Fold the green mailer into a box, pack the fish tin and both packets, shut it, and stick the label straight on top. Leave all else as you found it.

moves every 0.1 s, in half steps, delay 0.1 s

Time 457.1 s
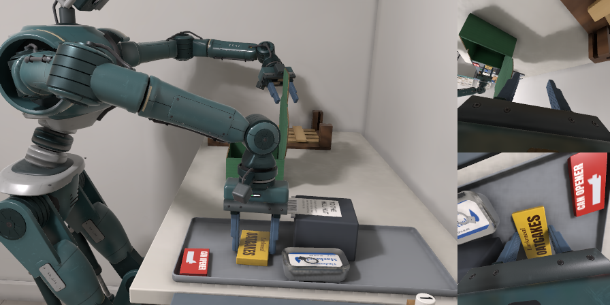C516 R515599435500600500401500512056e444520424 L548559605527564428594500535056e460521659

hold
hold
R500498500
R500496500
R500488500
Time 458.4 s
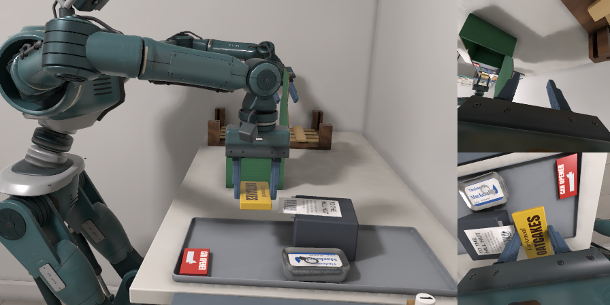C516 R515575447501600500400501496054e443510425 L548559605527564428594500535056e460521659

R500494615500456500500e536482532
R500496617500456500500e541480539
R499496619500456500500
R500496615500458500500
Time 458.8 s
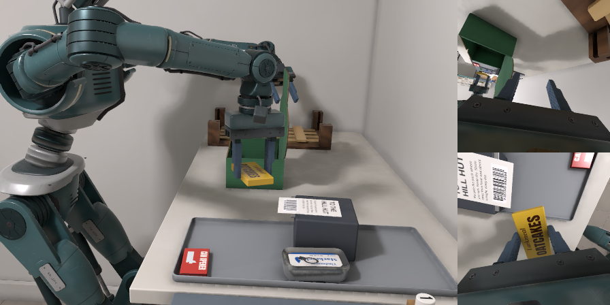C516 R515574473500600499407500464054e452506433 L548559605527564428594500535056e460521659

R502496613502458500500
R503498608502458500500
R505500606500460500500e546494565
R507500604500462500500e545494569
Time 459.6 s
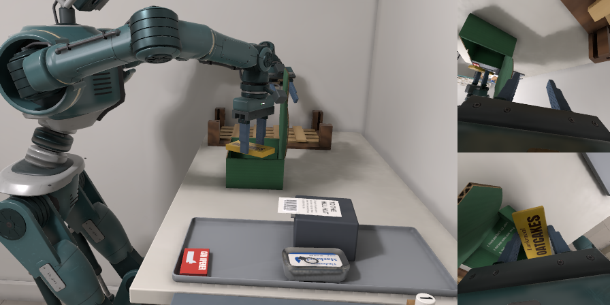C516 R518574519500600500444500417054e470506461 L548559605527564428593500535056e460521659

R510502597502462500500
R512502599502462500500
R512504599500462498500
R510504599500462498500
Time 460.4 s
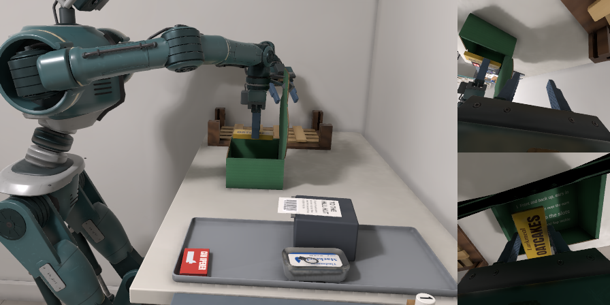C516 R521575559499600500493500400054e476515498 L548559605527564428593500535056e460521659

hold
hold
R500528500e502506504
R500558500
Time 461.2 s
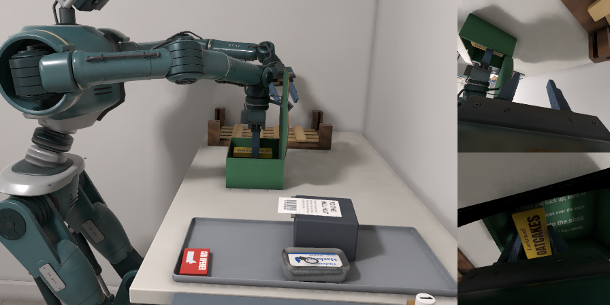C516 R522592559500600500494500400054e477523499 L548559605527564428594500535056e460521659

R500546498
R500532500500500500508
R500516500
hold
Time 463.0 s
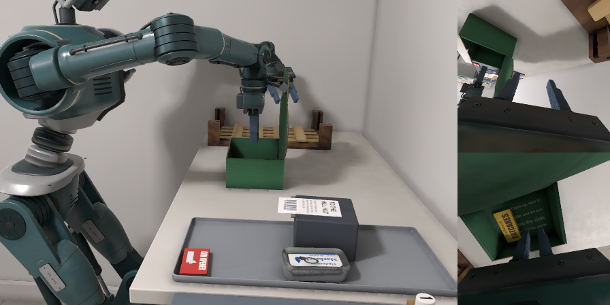C516 R519574530505600499485500401008e472507466 L548559605527564428594500535056e460521659

R487498381500510496500
R489496380497510494500
R491498380497510494500
R497498379498510496500
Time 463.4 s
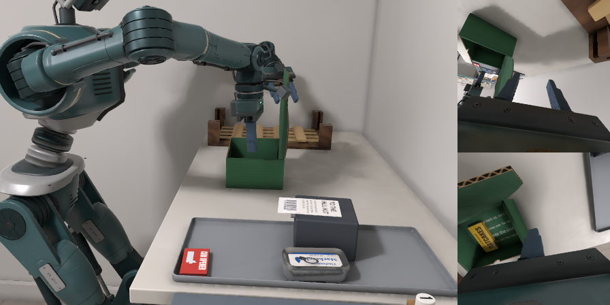C516 R516573503509600498477500403000e462506445 L548559605527564428594500535056e460521659

R505498378498510496500e447504432
R513500381498508496500e451504444
R520500383500508496500e458510453
R526500382498508496500e463514460
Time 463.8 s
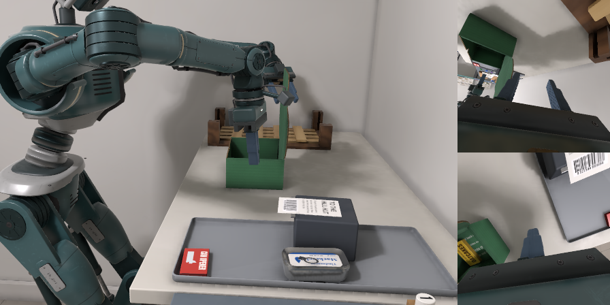C516 R518573477512599496471500404000e451508432 L548559605527564428594500535056e460521659

R526500382497506494500e468514468
R526500382497506494500e468512472
R528498382497508494500
R527500380497508494500
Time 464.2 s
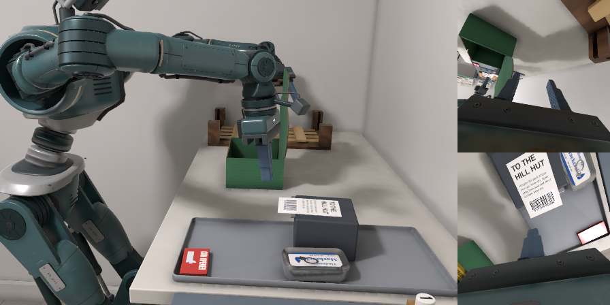C516 R524573448516599494465500406000e445511426 L548559605527564428594500535056e460521659

R526500382497506494500
R526502386498506496500
R526510398498506496500
R523526429498504496500
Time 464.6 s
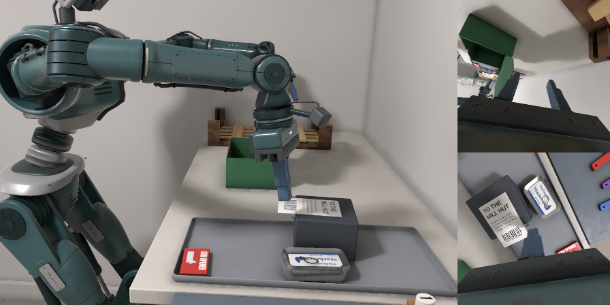C516 R529573426518598493461500408000e444515424 L548559605527564428594500535056e460521659

R521540461
R520552483
R518556496
R510536501
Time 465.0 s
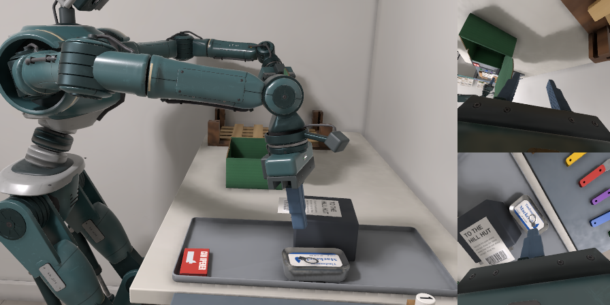C516 R533583418519598492460500408000e448520427 L548559605527564428593500535056e460521659

R504512501
R502500500500502498500
R500500500
hold
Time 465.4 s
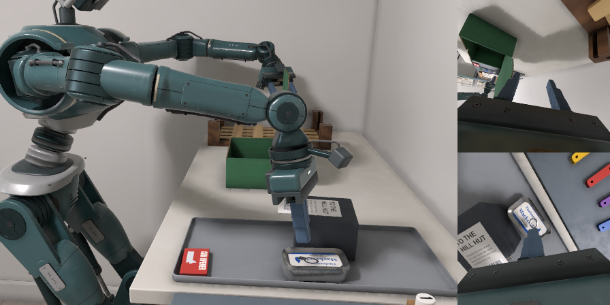C516 R534586418519598492459500409000e449521427 L548559605527564428594500535056e460521659

R498502500
R494518499500498500500
R487534496
R489534495500498502500e494508497
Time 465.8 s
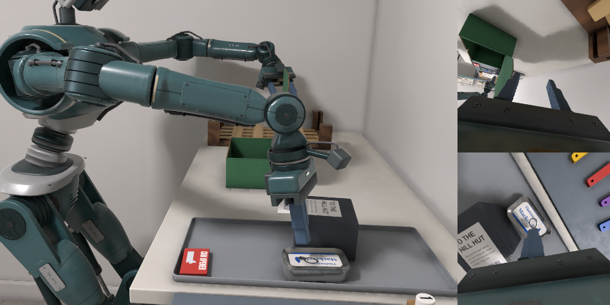C516 R533588418519598492460500408000e448522426 L548559605527564428594500535056e460521659

R496524499500498500500e500502500
R500512500
R500504500
hold
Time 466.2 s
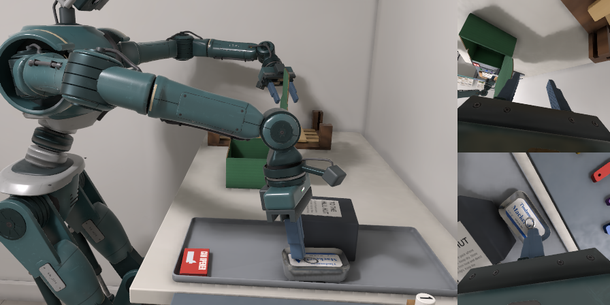C516 R532593418520598492461500408000e448522426 L548559605527564428594500535056e460521659

hold
R500504500
R500506500
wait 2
R496506500
R490504501
R476504503500502502500
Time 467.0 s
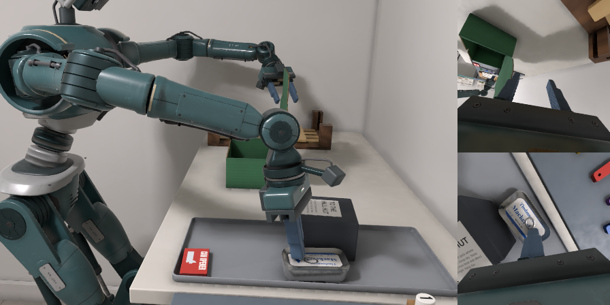C516 R532593418520598492461500408000e447522426 L548559605527564428594500535056e460521659

R466504504500506502500
R460504505500506500500
R458504505500506500500
R459504507500508502500
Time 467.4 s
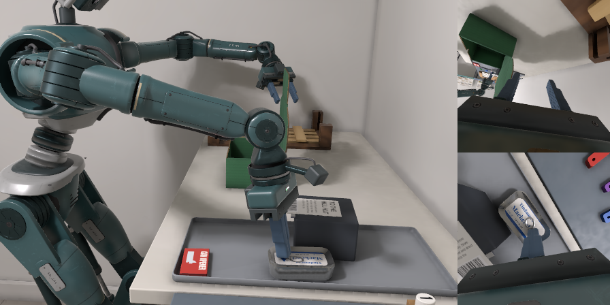C516 R524593419520598491457500410000e440521421 L548559605527564428594500535056e460521659

R459504511500510502500
R459504513500512502500
R461502513500510502500
R473494509500508502500
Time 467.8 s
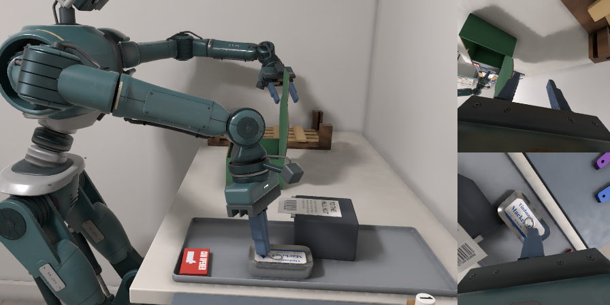C516 R516593421518598489450500413000e433520417 L548559605527564428594500535056e460521659

R485484506502504502540
R497480504503492506540
R504480503505482511540
R510482501506474515540
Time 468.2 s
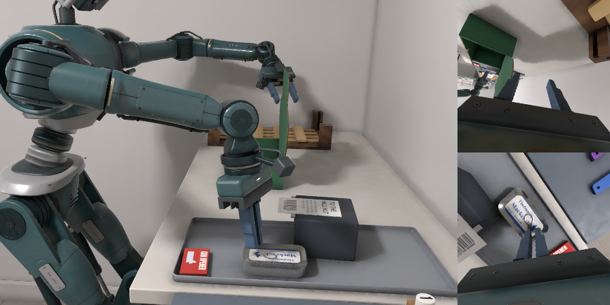C516 R515588422513599493457499410022e433519417 L548559605527564428594500535056e460521659

R512484501506468517540
R510486501508466519540
R510488501508470517540
R506494501503482510536
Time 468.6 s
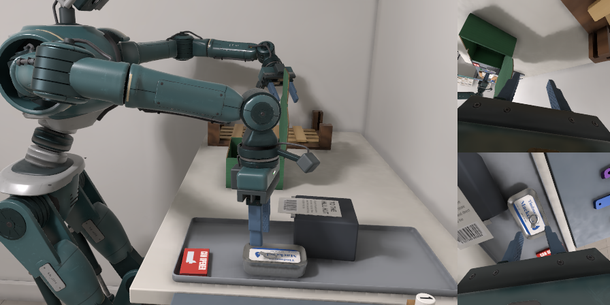C516 R517586422502600500476500403053e441519422 L548559605527564428594500535056e460521659

R502498502500494504500
hold
hold
hold
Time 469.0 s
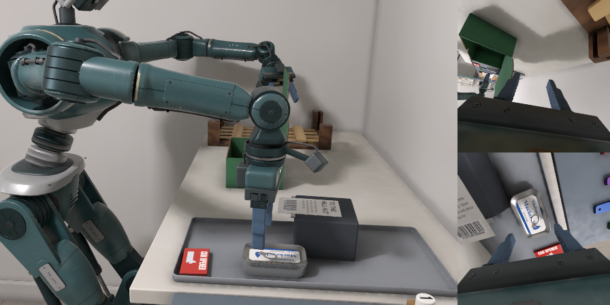C516 R517586422500600500479500402080e442519422 L548559605527564428594500535056e460521659

R513514494500494500494
R523528491500490500500
R518536496500492500500e524510515
R506536499
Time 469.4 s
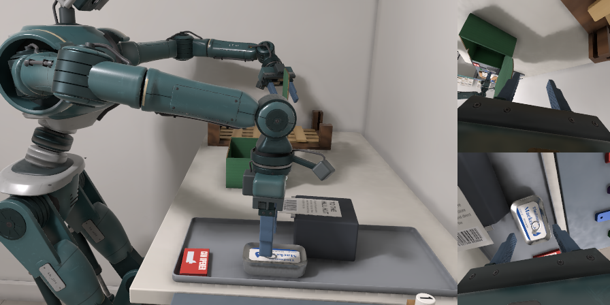C516 R520591422500600500484500401074e446521425 L548559605527564428593500535056e460521659

R500536498
R500534500500500500495
R500520500
R500506500500500500495
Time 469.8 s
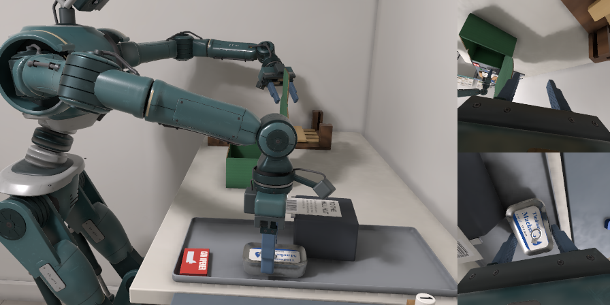C516 R520597421500600500484500401069e447524426 L548559605527564428593500535056e460521659

hold
R500500500500500500495
hold
R500500500500500500495
R500498500
R500488500
R500456500
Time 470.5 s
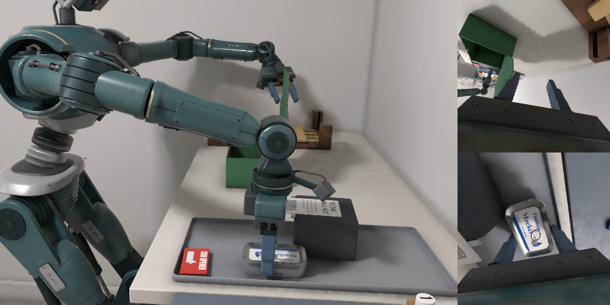C516 R520597421500600500484500401067e447523426 L548559605527564428594500535056e460521659

R500424502
R501410506
R500416514
R497434537
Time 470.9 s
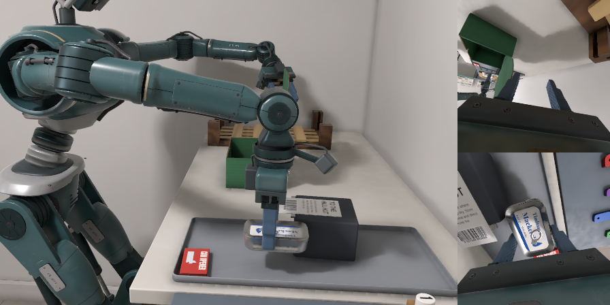C516 R520581422500600500484500401067e445517425 L548559605527564428594500535056e460521659

R495452561500498500500
R493472588e499476504
R491488608500498500500e505476509
R490494618
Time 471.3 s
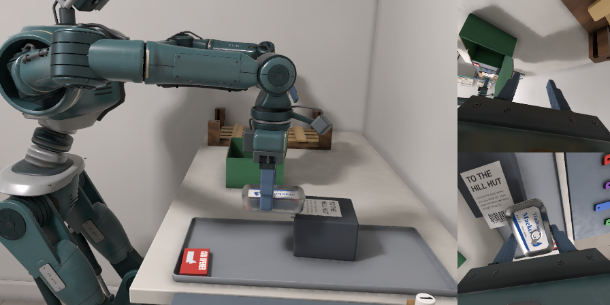C516 R519573437500600500485500401067e445512426 L548559605527564428594500535056e460521659

R491496620500498500500
R490496618502498500500
R490496618502498500500
R491496620500496500500e535482538
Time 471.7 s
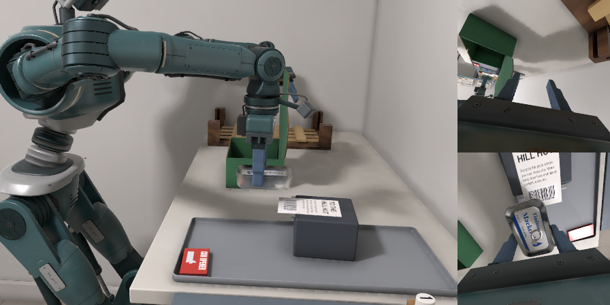C516 R517572463500600500486500401067e450509431 L548559605527564428594500535056e460521659

R490496618e540480545
R494496614e543486551
R498498611502498502500e543492555
R501500607502496502500e544494561
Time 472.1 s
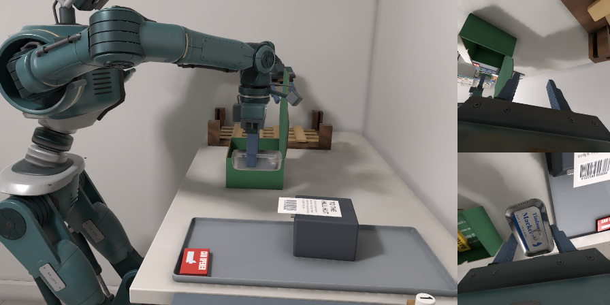C516 R515571488500600499488499401067e459506442 L548559605527564428593500535056e460521659

R505500604e542494565
R507502602500496500500e541500569
R510504599e537500574
R511504601500496498500e534502578
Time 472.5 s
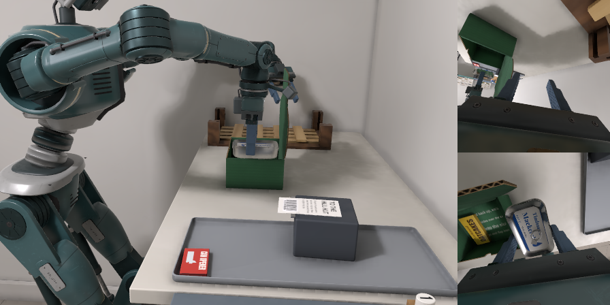C516 R516572511499600500491500400067e468506457 L548559605527564428594500535056e460521659

R511504601e530506581
R510504599502498500500e526508583
R509502592502496500500
R505500556
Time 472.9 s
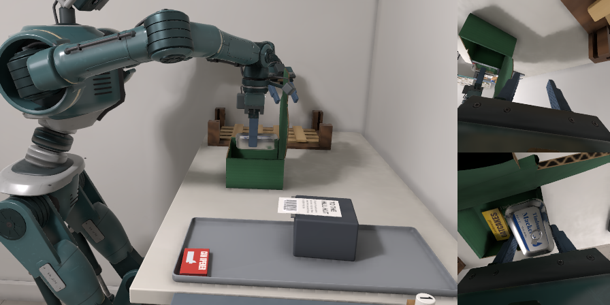C516 R519573533500600500493500400067e474507475 L548559605527564428593500535056e460521659

R502500518
hold
hold
hold
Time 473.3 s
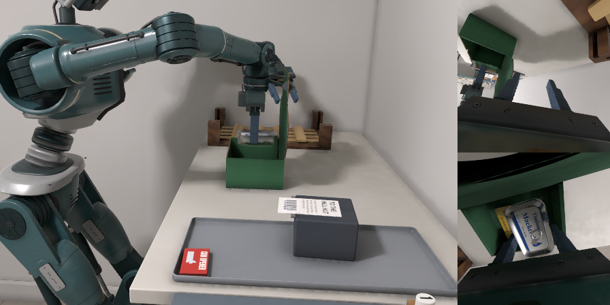C516 R519573537500600500494500400067e475508477 L548559605527564428594500535056e460521659

hold
R500528500
R500558500
R498572500
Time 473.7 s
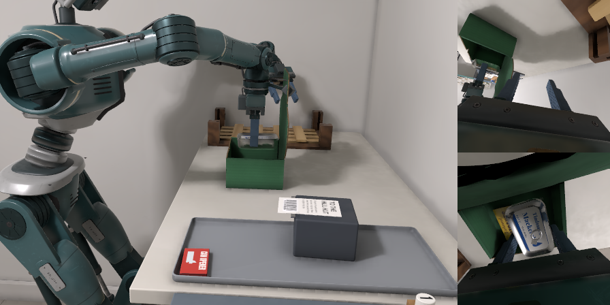C516 R519581538500600500494500400067e475511477 L548559605527564428594500535056e460521659

R498568500
R498564500
R500558500
R500544500
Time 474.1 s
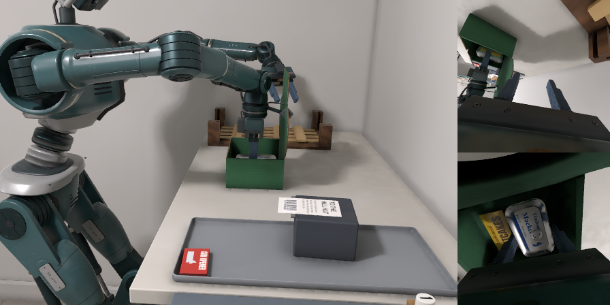C516 R519593538500600500494500400067e477518478 L548559605527564428594500535056e460521659

R500530498500500500510
R500516500500500500508
R500504500
hold
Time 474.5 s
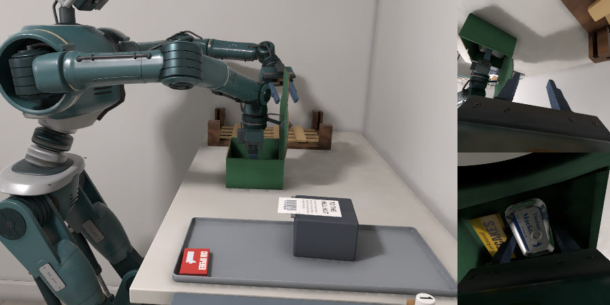C516 R519598538500600500494500400075e477521479 L548559605527564428594500535056e460521659

hold
hold
R500456500
R500416500e491448491
R500400496500502500500
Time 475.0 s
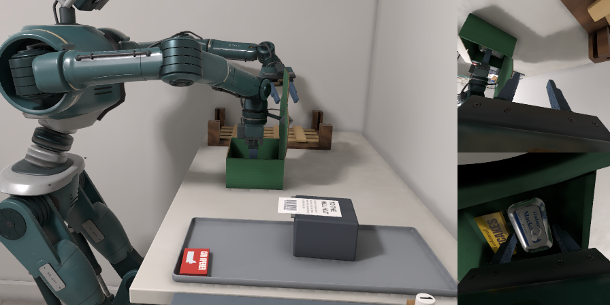C516 R519589538500600500494500400075e476515478 L548559605527564428594500535056e460521659

R497412488500506500495
R489438457500522500500
R476470424500540500495
R470490405500550502500
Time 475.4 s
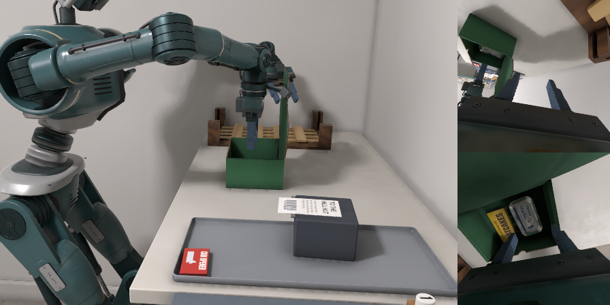C516 R516575529501600500478500402065e472507468 L548559605527564428594500535056e460521659

R467498395500554502495e461476410
R467502393498554502500e455482411
R469500393498554502500e449488414
R469502393498552502500
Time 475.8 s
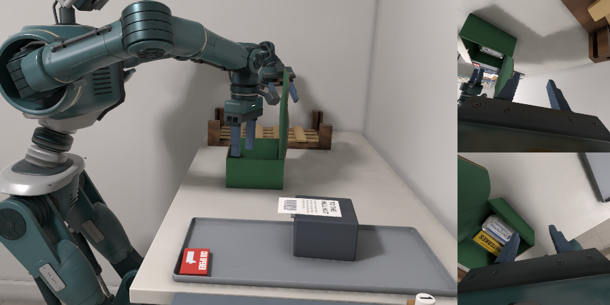C516 R510575506500600500441500419060e463503448 L548559605527564428594500535056e460521659

R468502391500550500500
R470502387500546500500
R469502381498542500500e426506425
R469504379498538502500e425510433
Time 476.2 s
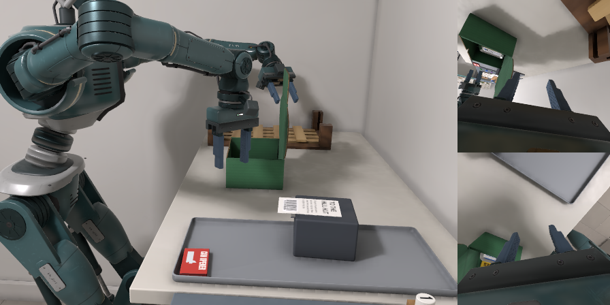C516 R503575481501600500417501444060e448504431 L548559605527564428594500535056e460521659

R469504381500536502500e422518437
R471506379500536500500e420532441
R471506377498534500500e419544446
R471504377498534500500
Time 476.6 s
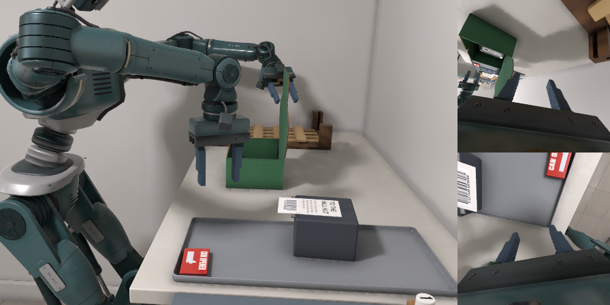C516 R495576451500600500404500472060e430511418 L548559605527564428594500535056e460521659

R471506377498534500500
R471510383500534500500
R475514398500530500500
R483532430498520500500
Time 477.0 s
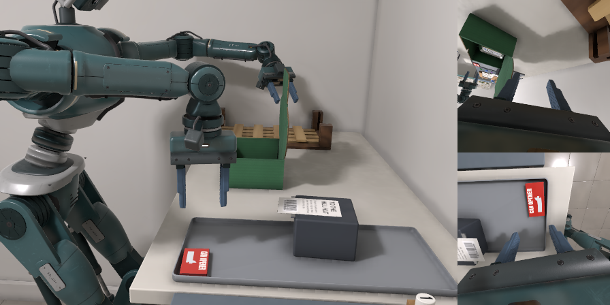C516 R490578429501600501400501493060e416518412 L548559605527564428594500535056e460521659

R492546467498508502500
R499536490
hold
hold
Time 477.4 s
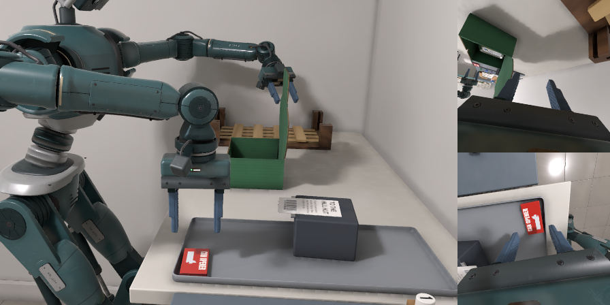C516 R489585425499600500400499497060e415520411 L548559605527564428594500535056e460521659

R500498500500502498500
hold
R500500500500500500500
R502504502500500500495
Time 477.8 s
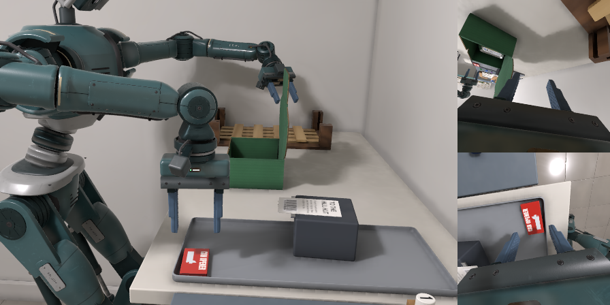C516 R489585424500600500400500498060e415520411 L548559605527564428594500535056e460521659

R511524495499502494500
R519544490501506490500
R517550488501506490500
R513542490499504492500
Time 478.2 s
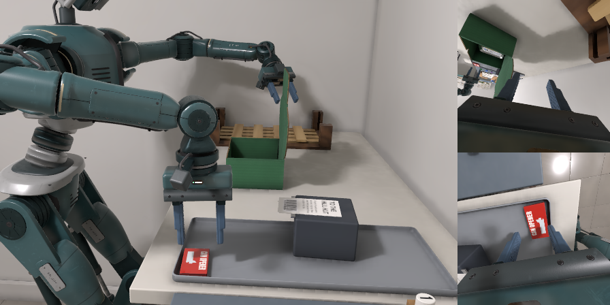C516 R492592423506600500400506501055e416522411 L548559605527564428594500535056e460521659

R507532495
R502524500
R500514500
hold
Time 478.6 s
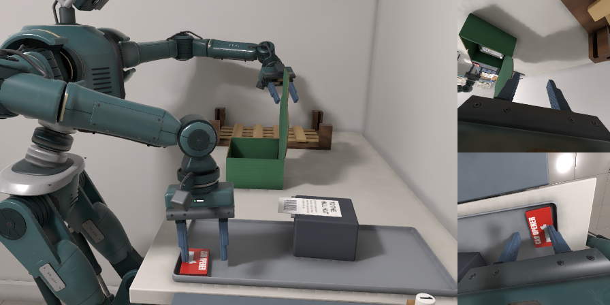C516 R493597422507600499400507501055e417522411 L548559605527564428594500535056e460521659

hold
R508506499
R518506500
R522506499
R520504500
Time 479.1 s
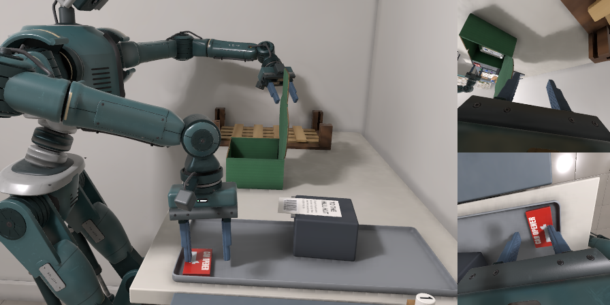C516 R496597423507600499400507501055e420522412 L548559605527564428594500535056e460521659

R518502500
R518496498
R510482499
R500464502500500500500
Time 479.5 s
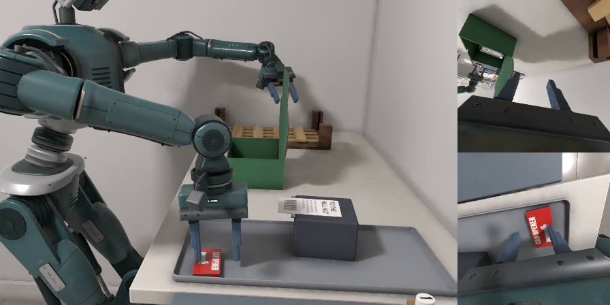C516 R499597422507600499400507501055e423521413 L548559605527564428594500535056e460521659

R483454506501500508500
R473456509502500514500
R481474508501500510500
R492490503
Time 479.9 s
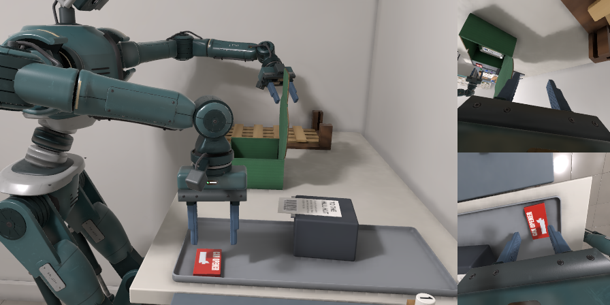C516 R495587424501600500400501501055e421520413 L548559605527564428594500535056e460521659

hold
hold
R494530501
R490556499500498500500
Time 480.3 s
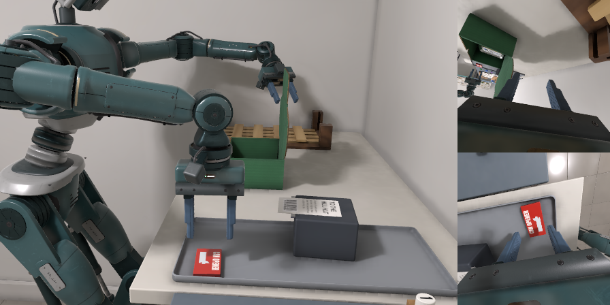C516 R495588424501600500400501502055e421520413 L548559605527564428594500535056e460521659

R492560499
R498546498500500500497
R500526500500500500496
hold
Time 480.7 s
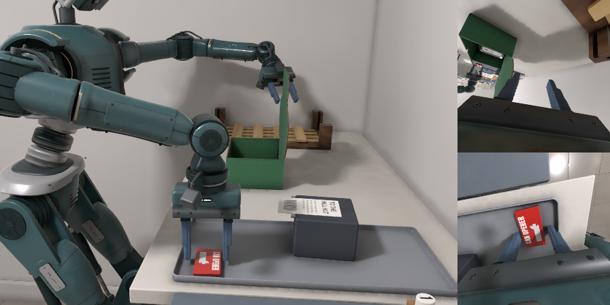C516 R494599424500600500400500501051e422523413 L548559605527564428594500535056e460521659

R500500500500500500497
hold
R500500500500500500497
hold
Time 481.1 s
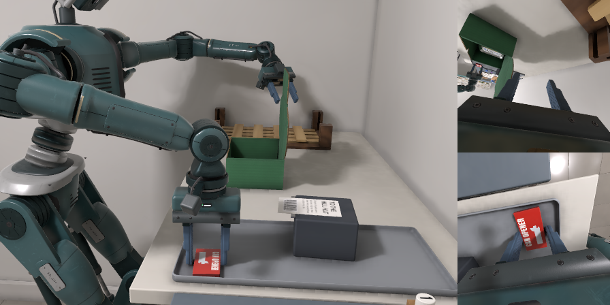C516 R494600424500600500400500501045e422523413 L548559605527564428594500535056e460521659

R500500500500500500497
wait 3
R500498500
R500488500
R500456500
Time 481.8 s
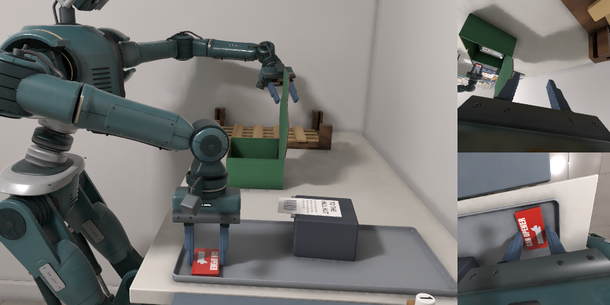C516 R494599424500600500400500501044e422522413 L548559605527564428594500535056e460521659

R500426502
R501414506500498500500
R504420516498494500500
R508434535498490500500
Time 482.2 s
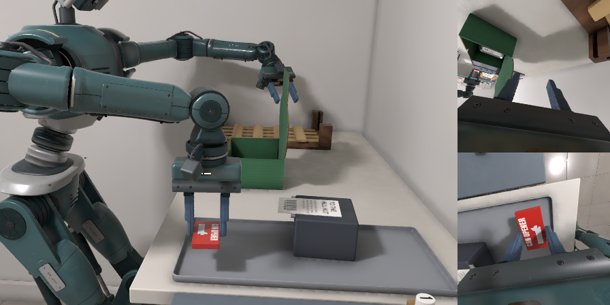C516 R494582425500600500400500499044e419520412 L548559605527564428594500535056e460521659

R513452559500484500500
R519474586500476500500e538474515
R521488606500470502500
R524494614500466502500
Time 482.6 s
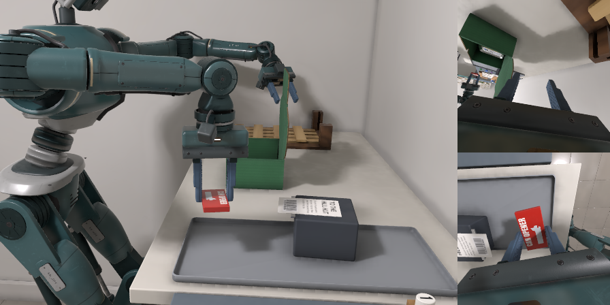C516 R498575446500600499402500479044e427515415 L548559605527564428593500535056e460521659

R524498616502466500500
R525498618502466500500e567478540
R522498616500466500500e570476548
R524496616500466500500e571480554
